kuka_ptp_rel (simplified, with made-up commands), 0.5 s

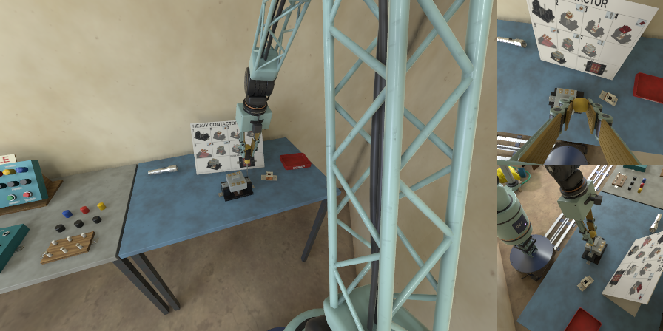R joints 6 22 117 6 26 -10, 738 -63 247, 26 2 -96, -2 -100 -3, 31. Torso joints 143. Base. Head -20 38. Camera 61 180 725, 74 -27 -61, -34 -94 0

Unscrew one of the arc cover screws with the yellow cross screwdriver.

PTP_REL {A1 -3.78, A2 0.40, A3 -0.72, A4 -16.85, A5 1.54, A6 43.01}
GRIP(0.0)
